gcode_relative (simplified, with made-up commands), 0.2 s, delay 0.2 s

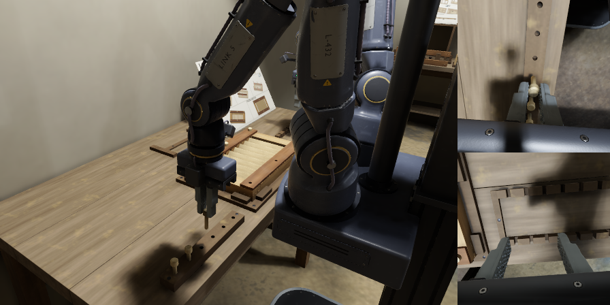R 325 -377 964, 0 0 -100, 0 -100 0, 60. L 242 319 929, 0 0 -100, -100 0 0, 13. Base. Camera -97 773 1338, 48 -76 -44, -84 -55 2

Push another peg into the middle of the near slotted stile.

T2 G91 G1 X3.2 Y-45.7 Z1.9 A0.1 B-0.3 C0.0 S0.4
